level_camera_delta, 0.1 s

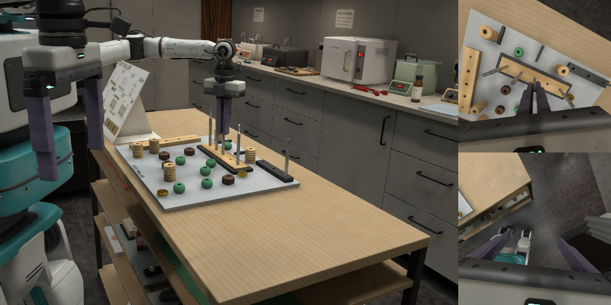R -231 219 607, 0 100 0, -18 0 -98, 128. L -8 378 1331, 0 100 0, 87 0 -50, 9. Base. Camera 493, 1 32 95, 100 -3 0

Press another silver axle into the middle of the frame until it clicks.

R500500500 L500510500500500500491 B500500500
